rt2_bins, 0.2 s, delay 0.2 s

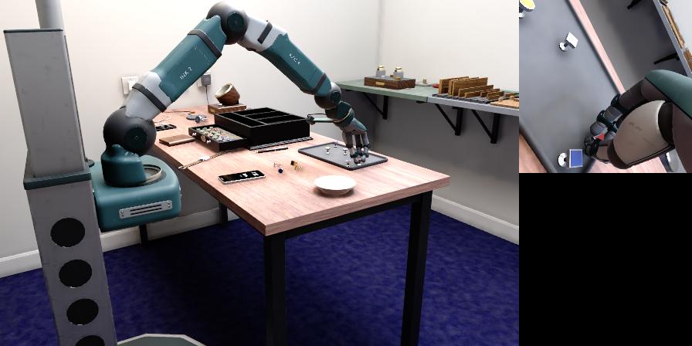R 730 48 28, 10 -20 -98, 94 34 2, 5, tips 15 35 125, 22 57 125, 3 53 126. Base. Camera -80 -1011 419, 39 87 -31, 91 -42 -3

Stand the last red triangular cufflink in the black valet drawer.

0 128 128 128 128 128 128 255 128 129 128 129 127 128 128 127 128 128 128 128
